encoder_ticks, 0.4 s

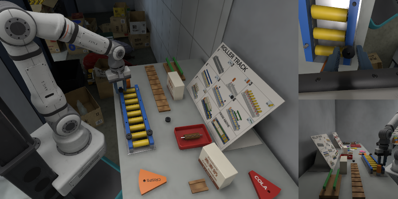R joints 11 -6 135 0 50 -70, 361 -58 64, 1 0 -100, -85 52 0, 33. Torso joints 360. Base. Camera -152 -588 683, 60 41 -69, 56 -83 -1
2174,1977,3589,2052,2622,1256,33,360,0,0,2048

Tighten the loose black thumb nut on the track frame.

2171,1976,3589,2049,2621,706,33,360,0,0,2048
